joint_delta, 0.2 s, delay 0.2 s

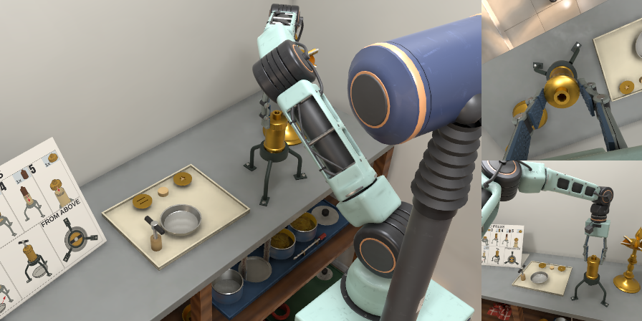R joints -6 51 -56 74 42 76 137, 563 -248 233, 0 0 -100, 12 99 0, 60. Torso joints 409. Base. Camera -318 709 1145, 56 -53 -64, -67 -74 2

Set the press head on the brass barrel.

R517487534497477492340510 B500500500
